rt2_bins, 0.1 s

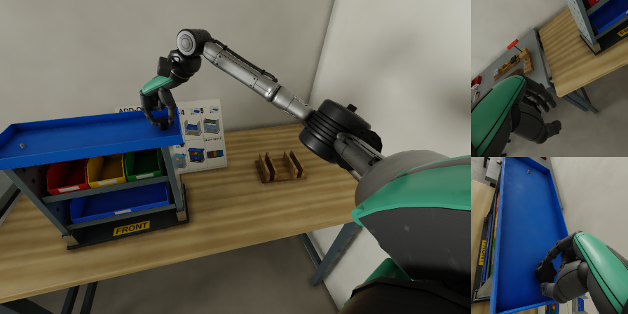R 603 -160 356, 2 4 -100, 75 67 4, 17, tips 9 24 124, 20 67 125, 6 45 69, -10 42 62, -22 41 56. L 405 435 301, -3 1 -100, -98 22 4, 22, tips 15 -28 125, 22 -65 125, 4 -65 125, -13 -65 121, -28 -67 109. Base. Head -34 38. Camera 84 -48 634, 64 -44 -63, -56 -83 1

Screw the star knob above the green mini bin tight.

0 128 128 128 128 128 128 247 128 128 128 127 128 128 128 128 128 128 128 128 128 128 128 128 128 128 128 128 128 199 128 128 128 128 128 128 128 128 128 128 128 128 128 128 128 128 128 128 128 128
